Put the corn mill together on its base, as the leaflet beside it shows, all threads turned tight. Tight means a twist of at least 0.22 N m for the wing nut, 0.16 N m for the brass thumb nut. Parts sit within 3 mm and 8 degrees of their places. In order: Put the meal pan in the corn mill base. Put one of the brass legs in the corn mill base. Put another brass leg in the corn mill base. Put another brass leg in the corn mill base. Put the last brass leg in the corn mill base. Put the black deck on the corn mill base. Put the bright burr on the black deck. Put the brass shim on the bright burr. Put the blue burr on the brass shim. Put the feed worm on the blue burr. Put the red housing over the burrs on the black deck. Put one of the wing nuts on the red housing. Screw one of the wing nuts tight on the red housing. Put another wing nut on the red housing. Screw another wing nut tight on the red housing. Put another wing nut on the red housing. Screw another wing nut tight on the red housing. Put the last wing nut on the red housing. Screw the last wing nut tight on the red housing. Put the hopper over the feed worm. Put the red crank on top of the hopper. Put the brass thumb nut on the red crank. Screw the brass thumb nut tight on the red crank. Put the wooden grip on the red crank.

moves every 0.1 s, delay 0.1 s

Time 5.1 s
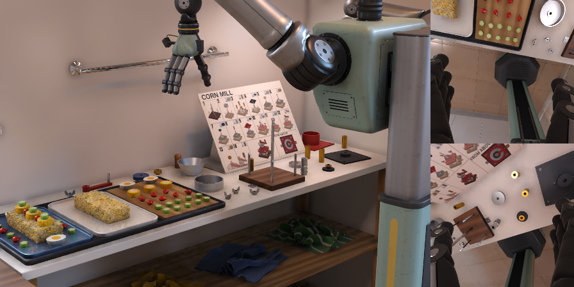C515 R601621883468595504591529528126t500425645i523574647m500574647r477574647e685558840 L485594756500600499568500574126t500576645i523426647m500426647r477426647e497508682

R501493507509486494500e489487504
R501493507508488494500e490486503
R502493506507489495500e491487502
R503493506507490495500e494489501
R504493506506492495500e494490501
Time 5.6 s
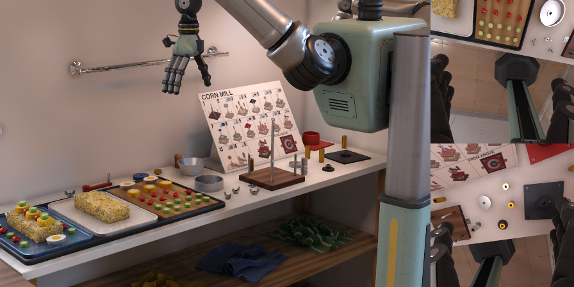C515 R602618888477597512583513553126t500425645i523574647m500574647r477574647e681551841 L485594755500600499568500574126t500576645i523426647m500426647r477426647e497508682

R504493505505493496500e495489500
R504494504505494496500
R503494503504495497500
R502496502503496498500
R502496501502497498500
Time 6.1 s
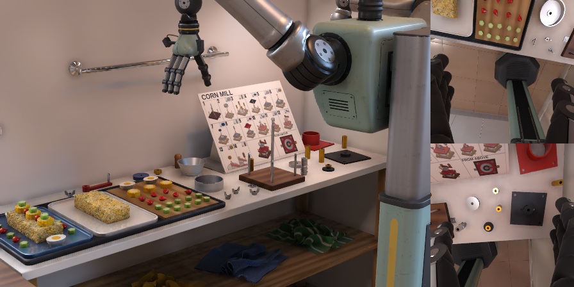C515 R604615891482597519577502564126t500425645i523574647m500574647r477574647e679547841 L485594755500600499568500574126t500576645i523426647m500426647r477426647e497508682

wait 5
R500498498
R500498497
hold
R501498498
hold
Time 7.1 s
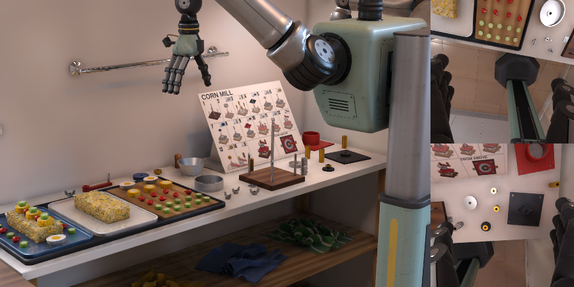C515 R604614891483597519576500565126t500425645i523574647m500574647r477574647e679547841 L485594755500600499568500574126t500576645i523426647m500426647r477426647e497508682

hold
Ri500503499r500503499
Ri500512495r500512495
Ri500518491r500518491
Ri500518490r500518490
Ri500518487r500518487
hold
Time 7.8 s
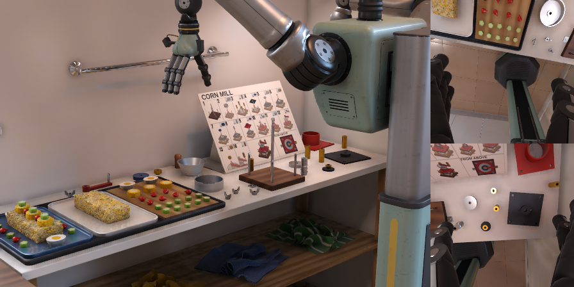C515 R604614891483597519576500565126t500425645i523590639m500574647r477590639e679547841 L485594755500600499568500574126t500576645i523426647m500426647r477426647e497508682

Ri500507494r500507494
Ri500503497r500503497
Rt500501500 L500500499t500499500i500501500m500501500r500501500
R504507504501504500500t500504500m500496500e499499500 L501508505500496499500t500496500i500504500m500504500r500504500
R510519513502511501500t500507500m500493500e502504500 L503520513499491498500t500495500i500505500m500505500r500505500
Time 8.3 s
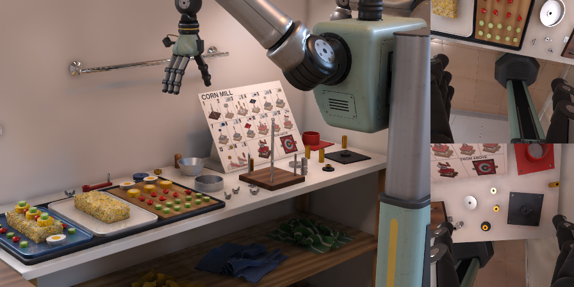C515 R604614891483597519576500565126t500425645i523602630m500574647r477602630e679547841 L485594756500600499568500574126t500575645i523426647m500426647r477426647e497508682

R515530521503520502500t500510500m500490500e502513502 L505531521498484497500t500495500i500505500m500505500r500505500
R518537526504527502500t500511500m500490500e502518503 L506538527497477496500t500499500i500501500m500501500r500501500
R519539527506532502500t500509500m500490500e497518505 L506541529497471494500t500490502i500504501m500504501r500505501
R519538527508536502500t500508499m500490499e491515507 L505541528498468493500t500499500i500501500m500501500r500501500
R518536525508537501500t500506499m500489499e482511510 L505540526499466492500t500497501i500502500m500502500r500502500
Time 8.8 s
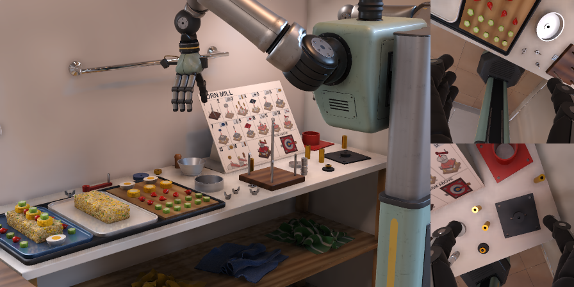C515 R612631904491595530595500530104t500438646i523602629m500560647r477602629e680553842 L488612768508600496538501593119t500569646i523432647m500432647r477432647e492518698

R517535524508538499500t500506500m500489500e471508513 L505540524500465492500t500504498i500499499m500499499r500499499
R517535525508537498500t500507500m500489500e460507516 L505538524502465492500t500502499
R518538527507537498500t500508500m500489500 L505538525503464491500
R517536528506533498500t500509500m500489500 L506539525503464491500
R516533526505527497500t500509500m500489500e451525510 L506539525504465492500
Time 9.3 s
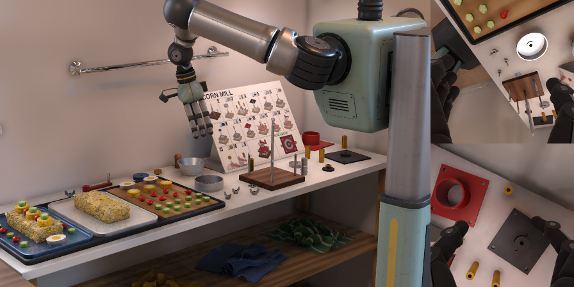C515 R623652919518590540591500460079t500447645i523602629m500543646r477602629e663559849 L491634783523597506472500596118t500569645i523433646m500433646r477433646e484539706

R514527520504519498500t500509500m500488500 L507540526505466493500
R511520513503512498500t500509500m500495500 L507539526506468495500
R506509507502506499500t500508500m500495500 L507538524506472496500
R502502501t500509500m500497500 L507535523505477496500
Rt500510500 L506527518504484498500
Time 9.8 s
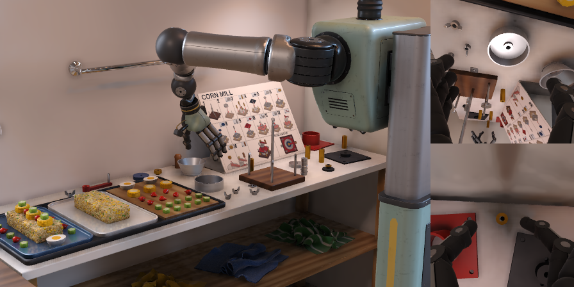C515 R629666930534587536573500432055t500458645i523602629m500531647r477602629e645569851 L495657798524593529422500562119t500569645i523433646m500433646r477433646e479562706

Rt500501500m500497500 L504519512503489499500
Rt500510498i500497503m500483496r500497503 L502510507502494500500
Rt500503499i500501500m500499500r500501500 L501504502501498500500
L501501500
Rt500502501i500501499m500508502r500501499
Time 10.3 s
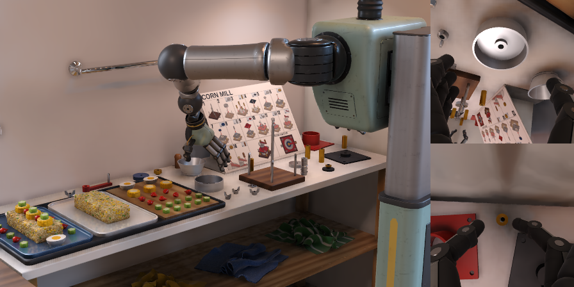C515 R629666930534587537574500432034t500468644i523602630m500520645r477602630e646569851 L496666805520591537411500546119t500569645i523433646m500433646r477433646e480571709

hold
Rt500502500
Rt500501500i500502498m500501500r500502498
hold
L500499498
L500498497
hold
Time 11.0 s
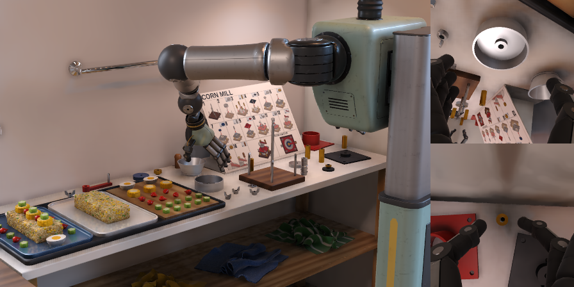C515 R629666930534587537574500432040t500470645i523601631m500528647r477601631e646569851 L496666805520591537412500547119t500569645i523433646m500433646r477433646e480571709

hold
hold
L501513498t500497500i500503500m500503500r500503500
L502526497t500495500i500506500m500506500r500506500
L502531497t500495500
L501529499i500505500m500505500r500505500
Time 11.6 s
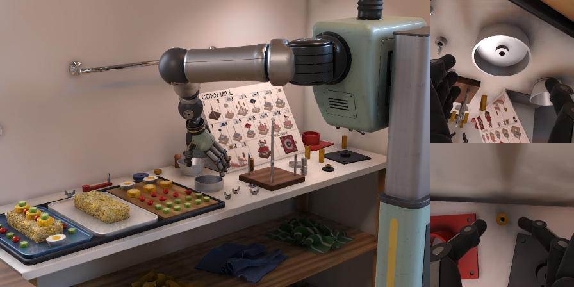C515 R629666930534587537574500432040t500470645i523601631m500528647r477601631e646569851 L497672804520591537412500547113t500566645i523436646m500436646r477436646e480574709

L500524498t500498500i500505500m500505500r500505500
L500516499t500498499i500506500m500506500r500506500e504508506
L501508498t500497499i500506500m500506500r500506500e502503505
Lt500496500i500506500m500506500r500506500
Lt500496500i500506500m500506500r500506500
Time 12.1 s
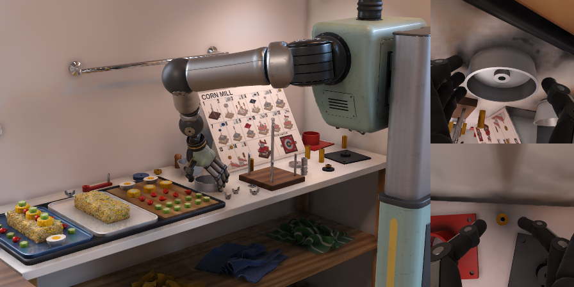C515 R629666930534587537574500432040t500470645i523601631m500528647r477601631e646570851 L497684804520591537412500547100t500562645i523444646m500444646r477445646e482580711

Lt500496500i500506500m500506500r500506500
Lt500495500i500506500m500506500r500506500
Lt500499500i500506500m500501500r500501500
Li500506500
L500499499i500506500
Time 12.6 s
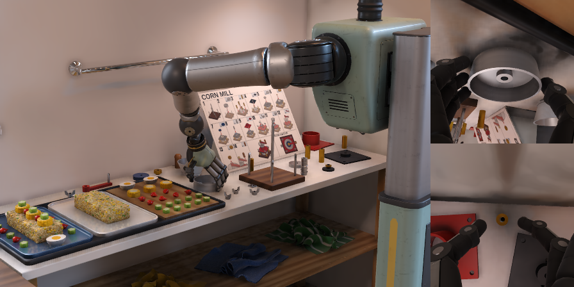C515 R629666930534587537574500432040t500470645i523601631m500528647r477601631e646570851 L497684804520591537412500547092t500559645i523453646m500450646r477450646e482580711

Li500505500
Lt500499500i500505500
Lt500492500i500502500m500503500r500502500
Lt500483501i500505500m500507501r500507501
Lt500476500i500509500m500511501r500511501
Lt500474499i500512499m500512500r500512500
L501497499i500513499m500514500r500513500
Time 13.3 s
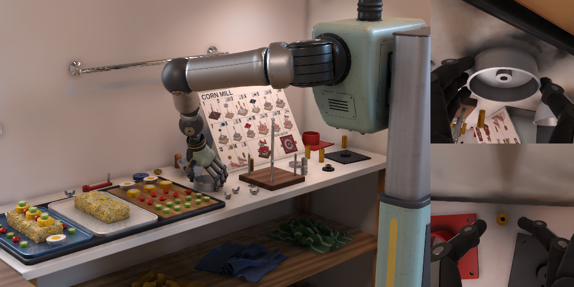C515 R629666930534587537574500432040t500470645i523601631m500528647r477601631e646570852 L497683804520591537412500547089t500556645i523458647m500450647r477450647e482580711

L503485499
L507470501501499500500r500514500
R500498498 L515459503500498500500
L523454505500497500500
L527454507500496500500
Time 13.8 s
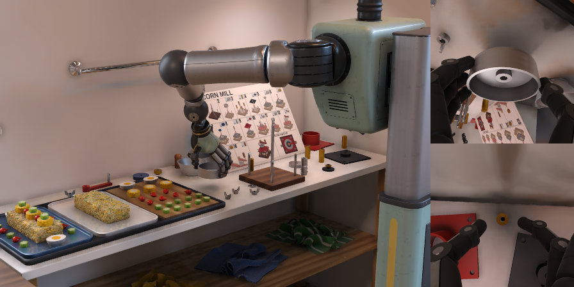C515 R629666930534587537574500432040t500470645i523601631m500528647r477601631e646570852 L502670806519591538411500545089t500556645i523458647m500450647r477450647e481574710

L529454508500495500500e503477509
L529456508500495500500e504477511
L530456508500495500500e506478513
L532458508500495500500e509480517
L534460509500495499500e511480519
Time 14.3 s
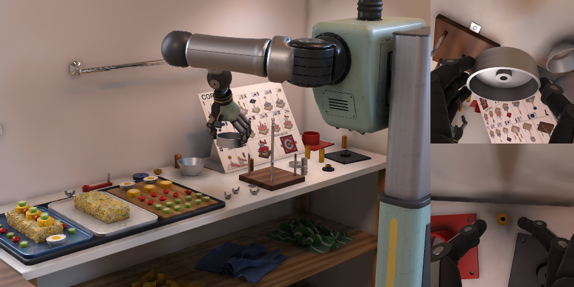C515 R629666930534587537574500432040t500470645i523601631m500528647r477601631e646569852 L518645811515591540407499536089t500556645i523458647m500450647r477451647e482562714

L536462510500495499500
L537463510500495500500
L539464511500495500500
L538467510500496500500
L537470510500497500500
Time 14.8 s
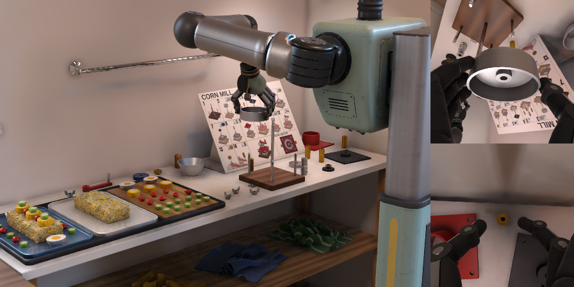C515 R629666930534587537574500432040t500470645i523601631m500528647r477601631e646569852 L540624819511591541403500526089t500556645i523458647m500450647r477451647e492549728

L532475508500497500500
L523482506
L514488503
L507493500
L503497499
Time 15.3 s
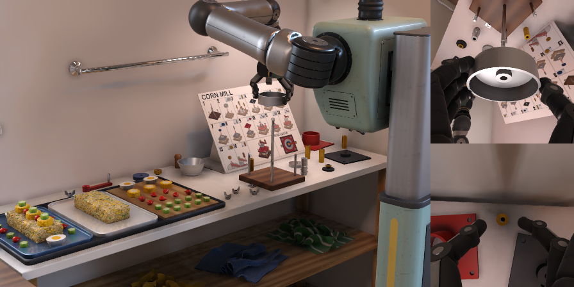C515 R629666930534587537574500432040t500470645i523601631m500528647r477601631e645569852 L551615823509591541403500523089t500556645i523458647m500450647r477451647e499544734

hold
hold
hold
L500509499
L500519500500499499500e500509503
L500525500
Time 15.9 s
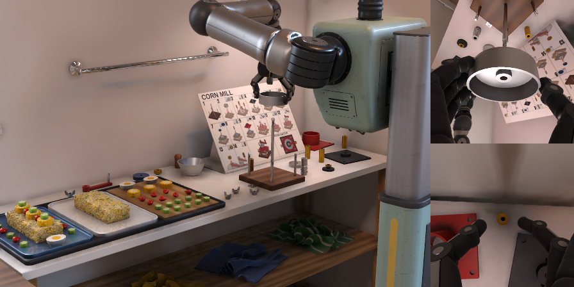C515 R629666930534587537574500432040t500470645i523601631m500528647r477601631e645569852 L551617823510591541403500523089t500556645i523458647m500450647r477451647e499544735

L500525500
L500521499
L500515498
L500509498
L500506498
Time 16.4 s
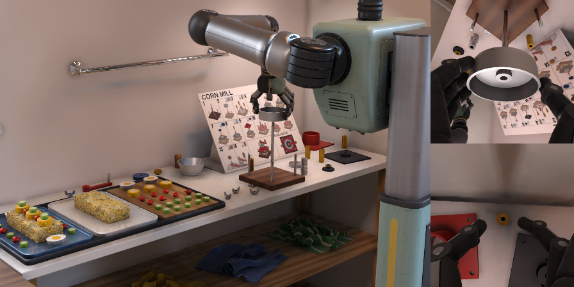C515 R629666930534587537574500432040t500470645i523601631m500528647r477601631e646569851 L551629823510591541403501522089t500556645i523458647m500450647r477451647e499551737

L500504498
L500504498
L500502498
L500500498
hold
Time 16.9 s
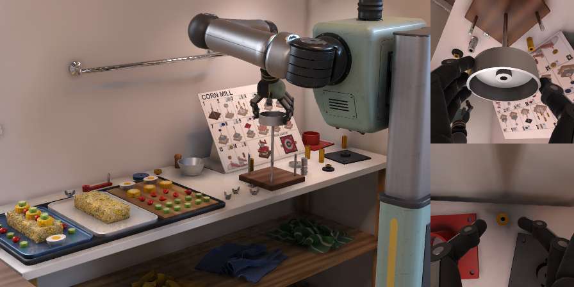C515 R629666930534587537574500432040t500470645i523601631m500528647r477601631e646569851 L551632823510591541403501523089t500556645i523458647m500450647r477451647e499553737

hold
L500511498
L500523499
L500530499
L499531499
L500532499501500500500
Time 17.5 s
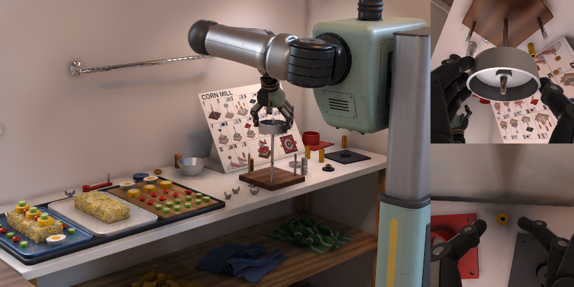C515 R629666930534587537574500432040t500470645i523601631m500528647r477601631e646569852 L551641823510591541403501523089t500556645i523458647m500450647r477451647e498558738

L500532499
L499532499e502517503
L499532499
L499532500
L499532500
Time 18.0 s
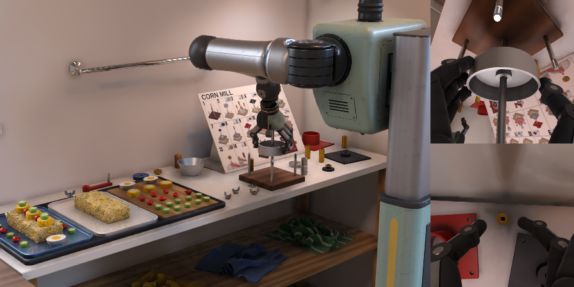C515 R629666930534587537574500432040t500470645i523601631m500528647r477601631e646570851 L551660823510591541403501523088t500556645i523458647m500450647r477450647e499569739

L499530499
L499530500
L499523500
L499515500
L499507500
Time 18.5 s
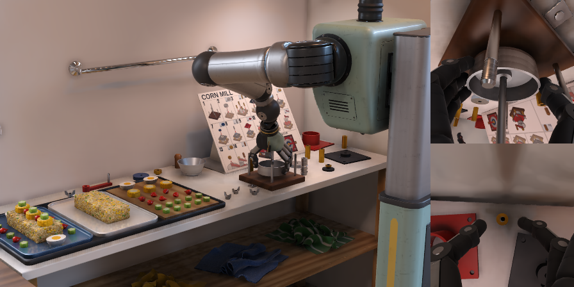C515 R629666930534587537574500432040t500470645i523601631m500528647r477601631e646570851 L551676823510591541403501523088t500556645i523458647m500449647r477450647e501580739

hold
L499500500
hold
R500501499t500502500i500502498m500498500r500502498 Lt500481500i500510499m500511500r500510500
R502512501t500505500m500495500 L499499499t500494501i500503500m500504500r500503500
R504523503t500505500m500495500 L498496498500499500500t500501500i500499500m500499500r500499500
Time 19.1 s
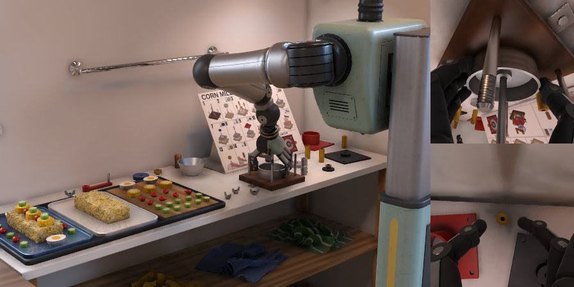C515 R629666930534587537574500432040t500470645i523601631m500528647r477601631e645570852 L551678823510590541403500523089t500556645i523457647m500449647r477450647e501581739

R503524501t500505500m500495500 L494486493499498500500
R501518499t500505500m500495500 L489473486498495500500t500501500e491480494
R500508497t500505500m500495500 L481463479495487501500i500499500m500500501r500501500
R501500497t500505500m500495500 L474459476492479501500t500503500i500497500m500499500r500497500
Rt500505500m500495500 L471460476489474500500t500504500i500490500m500494500r500493500
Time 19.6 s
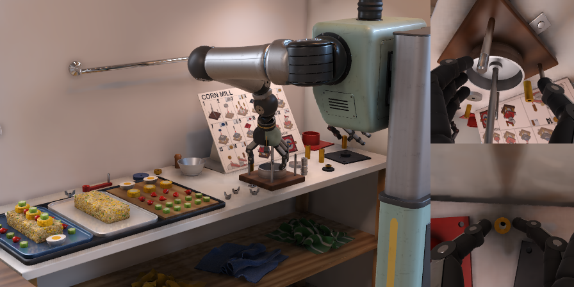C515 R630677931534587537573500432025t500477645i523600631m500520647r477600631e641576851 L546669818505592539401500513092t500557645i523456647m500447647r477449647e497574737

Rt500505500m500495500e496504500 L470460477488470499500i500487500m500493500r500492500e499471500
Rt500505500m500495500 L469461476487468497500t500502500m500495500r500496500e502459500
Rt500501500m500499500 L467461475487467496500m500499500e503451497
Rt500504498i500501499m500492497r500501499 L465463474488468495500e502452492
Rt500509496i500498501m500484493r500498501 L462465473489469494500e500455486
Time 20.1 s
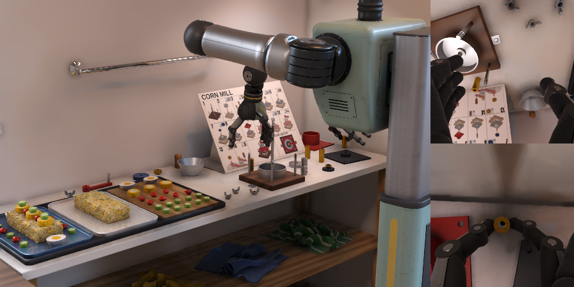C515 R630677931534587537574500432016t500482645i523600631m500516647r477600631e642577851 L529648805493598517409501459101t500560645i523443647m500441647r477442647e496555734

Rt500513495i500495504m500480491r500495504 L460470471491473493500t500500501e496462479
Rt500512495i500494505r500494505 L458476469493478494500t500499500e490476474
Rt500513495i500495503r500495503 L457483468496487496500t500499500e485489470
Ri500497502r500497502 L457490467e483495468
Rt500512495i500497502r500497502 L456497467499499500500e484498468
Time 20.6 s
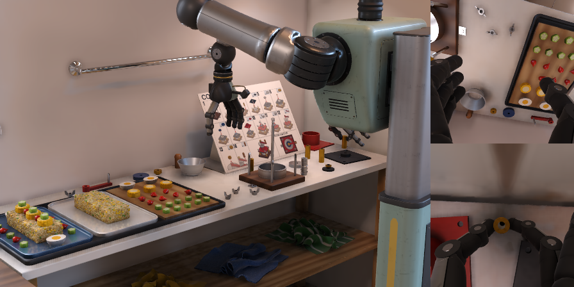C515 R630677931534587537574500432013t500483644i523591639m500514646r477591639e642577851 L504633788500600501436501423100t500559645i523442647m500441647r477442647e488537716

Ri500494503r500494503 L457503467
L457510467
L459516470
Ri500494503r500494503 L468526476
L478533483
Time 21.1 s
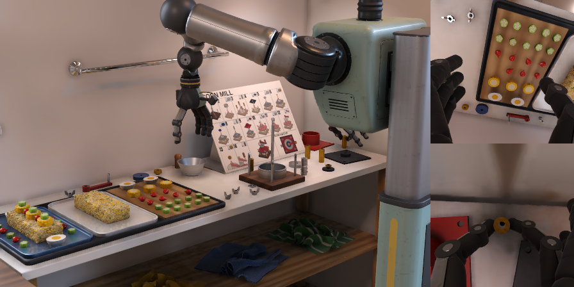C515 R630677931534587537574500432013t500483644i523585642m500514646r477585642e642577851 L483637772500600500437500423100t500559645i523442647m500441647r477442647e482540702

Ri500494503r500494503 L488531491
L496524496
L500513498
hold
hold
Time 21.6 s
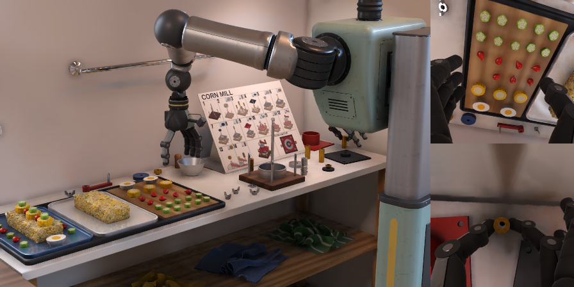C515 R630677931534587537574500432013t500483644i523578645m500514646r477578645e642577851 L477651768500600500437500423100t500559645i523442647m500441647r477442647e479548700

hold
hold
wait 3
R500497498
hold
hold
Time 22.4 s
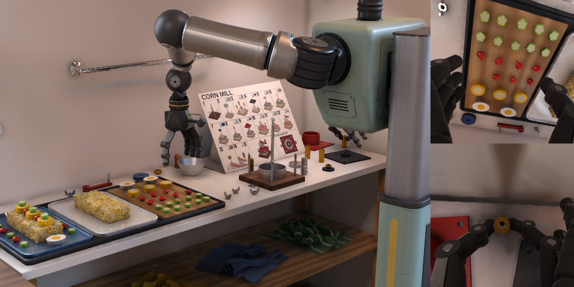C515 R630677931534587537574500432013t500483644i523578645m500514646r477578645e642577851 L477651767499600500437500423100t500559645i523442647m500441647r477442647e479548699

hold
Lt500501500i500497500r500498500
Lt500505501i500485498m500496500r500487498
Lt500511501i500470492m500490500r500471492
Lt500512501i500468489m500486500r500465487
Lt500511499i500472486m500489499r500473487
Lt500507499i500483489r500485491
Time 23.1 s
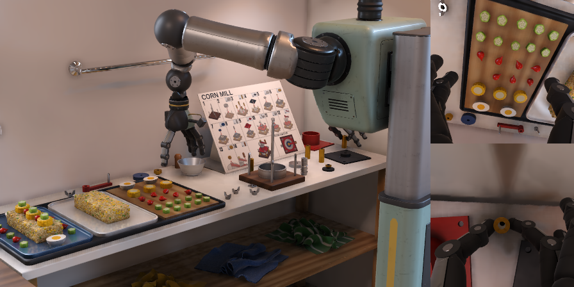C515 R630677931534587537574500432013t500483644i523578645m500514646r477578645e642577851 L477651767499600500437500423119t500569646i523416641m500432647r477415641e479548699

Li500490493r500492494
Lm500499500r500494496
hold
R497492496 L502499501499493498500t500496500m500505500
R493480490500498500500 L506499505497481494500t500492500m500509500
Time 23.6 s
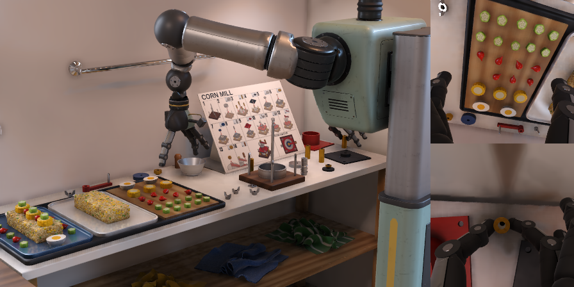C515 R630677931534587537574500432013t500483644i523578645m500514646r477578645e642577851 L477651767499600500437500423126t500576645i523397629m500426646r477397629e479548699

R485475479500494500500 L508500508495473490500t500490500m500511500
R475479467500489500500e519480500 L508500507495470489500t500490500m500510500
R469485459500485500500e516483499 L507499505497470489500t500491500m500510500
R466487456500482500500 L505499504499469488500t500492500m500510500
R467488456499481500500 L504500503500470488500t500494499m500511500
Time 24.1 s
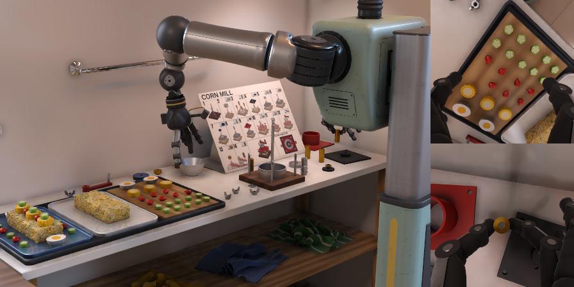C515 R620667919528586542583500445013t500483644i523578645m500514646r477578645e652567851 L481651772517598497480500402104t500563646i523397629m500441647r477399630e480553705

R466488457499479500500 L505499503501470488500t500494499m500511500
R467489457500477500500 L507500503503470488500t500493499m500512500
R467489458500476500500 L507500503505470488500t500492500m500512500
R467489457499476500500e501492499 L508500503505471489500t500492500m500512500
R466488457499475501500 L509500503506472490500t500491500m500511500e495518465
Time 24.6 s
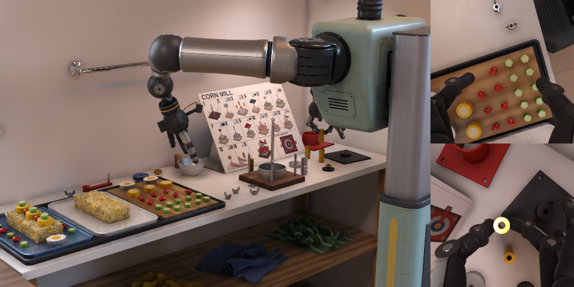C515 R601662896509586550598500483013t500483644i523578645m500514646r477578645e659563850 L484651775536592516537501407078t500553645i523397629m500458647r477399630e476564693

R467488458500475501500 L507499503505479493500t500491500m500505500e498514473
R468489458500476500500 L504498501503490497500t500491500m500505500e500508487
R468490460499477500500 Lt500491500
R466489460499477500500 L500500500t500490500m500503500
R467490460500479500500 Lt500497500
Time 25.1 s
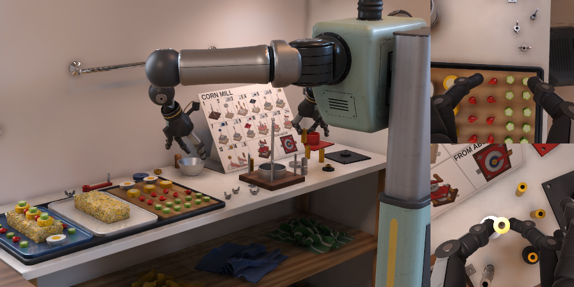C515 R582656872485586548596500529013t500483644i523578645m500514646r477578645e658560850 L487651777537587533564502423056t500541645i523397629m500468647r477399630e475570681

R466488458500480500500 Lt500497500i500501501m500508499r500500499
R469489460499482500500e476492502 Li500500499m500501500r500499499
R472490465499486501500 Lt500495500m500499500r500498498
R477492471500490501500 Lt500499500m500498500
R484494480500494500500 Lt500495499i500499499m500507498r500498498
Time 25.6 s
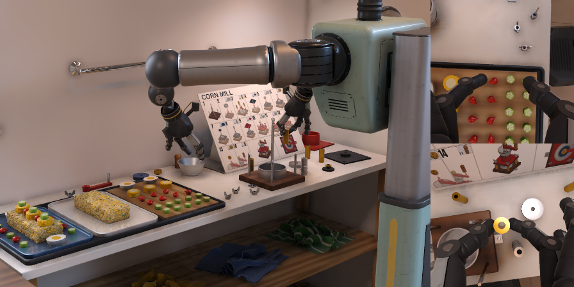C515 R563650849469587539579500562013t500483644i523578645m500514646r477578645e644556851 L487652776538587533563502423046t500535645i523400632m500471646r477400632e475570681

R492496488500497500500 Lt500498500i500497497m500499500r500497497
R496498494 Lt500497500i500498498r500496496
Lr500496496
R501498499 Lr500497498
R501498499 Li500497498
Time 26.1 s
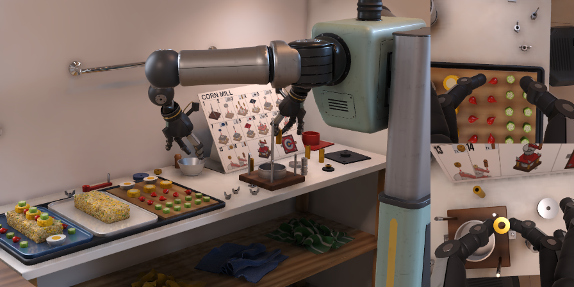C515 R559649845468587538576500565013t500483644i523578645m500514646r477578645e641556851 L487652777538587533563502423043t500532645i523403634m500471646r477401632e475570681

Lr500497497
Li500496496
Li500496497
hold
R501500500 L502500500
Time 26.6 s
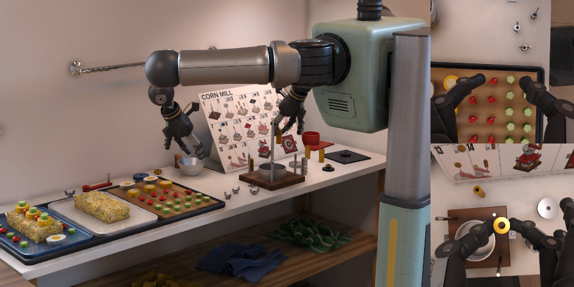C515 R559649845467587538576500565013t500483644i523578645m500514646r477578645e641556851 L487652777538587533563502423043t500532645i523399631m500470646r477398629e475570681

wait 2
R501499499
hold
R500499499
R494500500
R487502500501499499500
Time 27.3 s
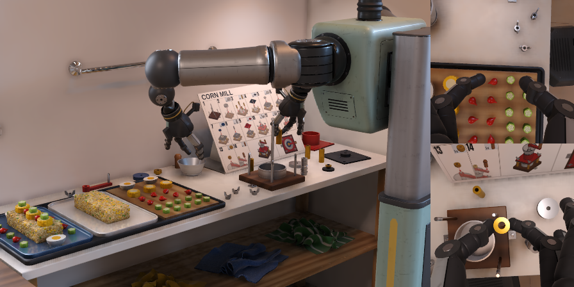C515 R559649845467587538576500565013t500483644i523578645m500514646r477578645e641556851 L487652777538587533563502423043t500532645i523398629m500470646r477397629e475570681

R487504500
R492506499
R497506499
R500505499
R501505499
